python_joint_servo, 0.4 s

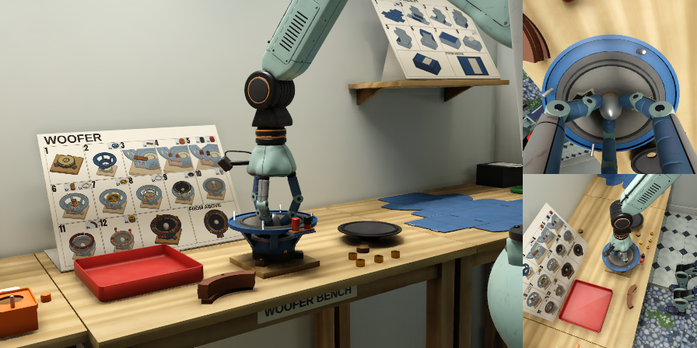R joints -16 35 101 -4 36 77, 472 145 90, 1 0 -100, 54 -84 0, 25, tips 0 -20 146, 18 12 146, -19 9 146. Torso joints 280. Base. Camera -349 746 321, 81 -57 -14, -58 -82 -3
arm.servo_j([-0.288, 0.612, 1.766, -0.064, 0.632, 1.342])
arm.gripper.move(0.025)
arm.move_thumb(0.000, -0.020, 0.146)
arm.move_index(0.018, 0.012, 0.146)
arm.move_middle(-0.019, 0.009, 0.146)
torso.move(0.280)
base.move(0.000, 0.000, 0.000)

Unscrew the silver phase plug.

arm.servo_j([-0.290, 0.612, 1.765, -0.070, 0.631, 0.512])
arm.gripper.move(0.010)
arm.move_thumb(0.000, -0.010, 0.142)
arm.move_index(0.006, 0.001, 0.139)
arm.move_middle(-0.004, 0.005, 0.139)
